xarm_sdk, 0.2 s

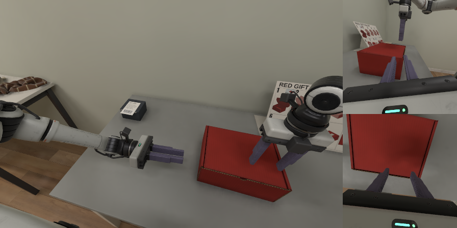R 455 -193 185, 0 1 -100, 6 -100 -1, 70. L 416 79 143, 16 -99 -3, -95 -16 25, 25. Base. Head 18 42. Camera 150 26 593, 71 23 -67, 31 -95 0
right.set_servo_cartesian([454.9, -193.4, 184.8, -179.7, 0.0, 3.2])
right.set_gripper_position(464)
left.set_servo_cartesian([415.9, 78.6, 143.4, 97.8, -75.2, 1.4])
left.set_gripper_position(163)
base.move(0.0, 0.0, 0.0)
head.move(18.0, 41.9)

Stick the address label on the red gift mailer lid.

right.set_servo_cartesian([455.0, -193.5, 184.8, -179.7, 0.1, 3.2])
left.set_servo_cartesian([419.7, 97.7, 143.7, 99.4, -71.4, 2.3])
base.move(-0.1, 0.0, 0.0)
